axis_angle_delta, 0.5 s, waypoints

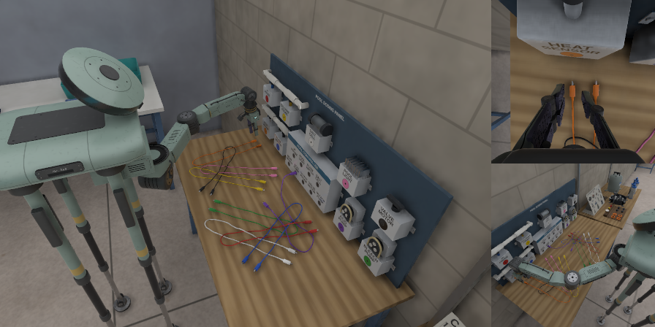R 814 404 77, 17 2 -98, 9 -100 -1, 30. Base. Camera 225 -991 1072, 28 72 -63, 93 -36 0

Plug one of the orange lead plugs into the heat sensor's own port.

position: -1.4 -0.1 -4.7; rotation: -0.01 0.05 1.00 1.2
base: 0.0 0.0 0.0
